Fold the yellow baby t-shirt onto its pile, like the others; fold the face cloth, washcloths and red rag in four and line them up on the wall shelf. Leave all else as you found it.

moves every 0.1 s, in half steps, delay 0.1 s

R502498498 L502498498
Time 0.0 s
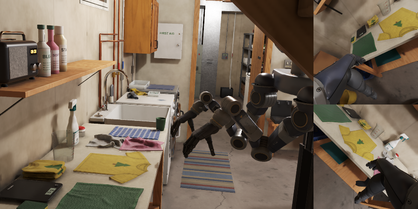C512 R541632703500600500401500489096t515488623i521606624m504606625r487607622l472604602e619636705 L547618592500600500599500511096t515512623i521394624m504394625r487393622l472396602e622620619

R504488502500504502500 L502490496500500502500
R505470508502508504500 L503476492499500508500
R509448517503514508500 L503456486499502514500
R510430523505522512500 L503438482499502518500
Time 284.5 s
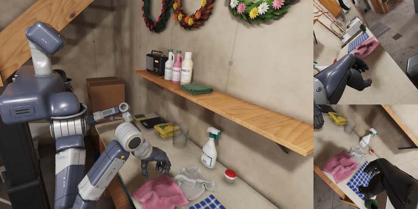C522 R500624387500600500573500568046t515517624i521577626m504577625r488578621l472580609e443630339 L466667494505600492447509584029t515475624i521432625m504431625r487432622l473429609e381644517

R497538500e501540498 L497540500e502540501
R497534500e504538498 L498534499e503540503
R497526500e511530493 L498526499e505536507
R497512500e508516494 L497512500e503520505
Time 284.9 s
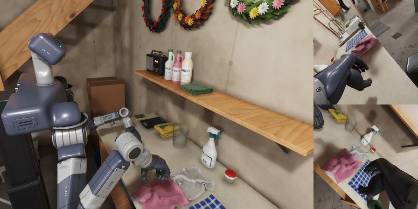C522 R500632387500600500573500568046t515517624i521577626m504577625r488578621l472580609e443639339 L466675493505600492446509584029t515475624i521432625m504431625r487432622l473429609e381653517

hold
hold
L497502500
hold
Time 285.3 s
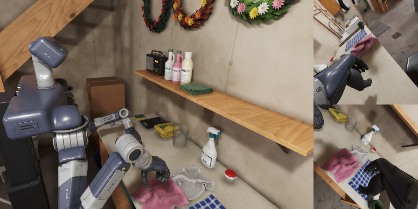C522 R500633387500600500573500568046t515517624i521577626m504577625r488578621l472580609e444641338 L466676493505600493447509584029t515475624i521432625m504431625r487432622l473429609e382655518

Rt500501500i500499500m500499500l500499500 Lt500501500i500498500m500499500r500498500l500498500
R496506505500496500500r500499500 L504500495t500507500i500492500m500493500r500492500l500492500
R494514513500488500500 L513498490r500492500
R491522523501480498500 L524498484502500501500
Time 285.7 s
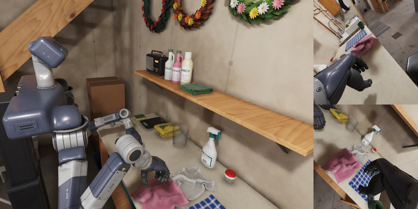C522 R500634388500600500572500570044t515517624i521577626m504576625r488577621l472579609e444641339 L467676493505600492447509584036t514479624i521427625m504427625r487427622l472424609e382655518

R488532532501472498500 L536498476m500498500
R487538537501468498500 L542498472
R489540538503468500500 L542498470500498500500
R487538537503468500500 L540498471502498501500
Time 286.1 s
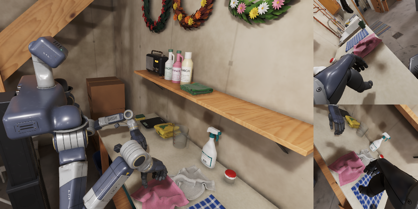C522 R498642395501600501555499583044t515517624i521576626m504576625r488577621l472579609e442646343 L475676488504600493446508584043t514482624i521424625m504424625r487423622l472421609e389653520

R487538537501468498500 L542496472
R486538538501468498500e497512516 L543496471501500498500
R488538539501466498500 L542498470501500498500
R487538537501466498500 L540498471
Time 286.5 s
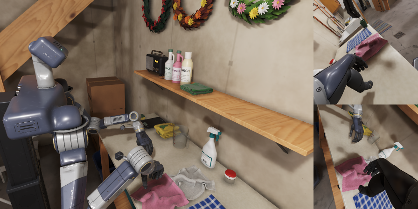C522 R496649403501600502536498593044t515517624i521576626m504576625r488577621l472579609e441650348 L483675482503600494446506584043t514482624i521424625m504424625r487423622l472421609e399649521

R487538537503468500500 L542496472500500500500
R485538537503468500500 L540500471502500501500
R483540535501468498500 L539504470
R479540534500468500500 L534508469
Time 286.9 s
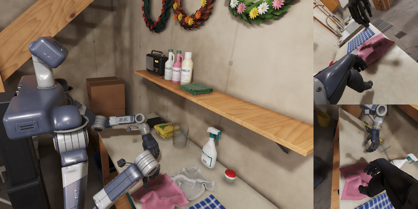C522 R493659412500600503509496600044t515517624i521576626m504576625r488577621l472579609e441652351 L494676474502600496446505584043t514482624i521424625m504424625r487423622l472421609e408645519

R474540533498468499500 L533510468501498498500
R473540535498468499500 L532512469503498500500
R473540535500466500500 L533512470
R474540533500466500500e515498504 L534512469e535478483
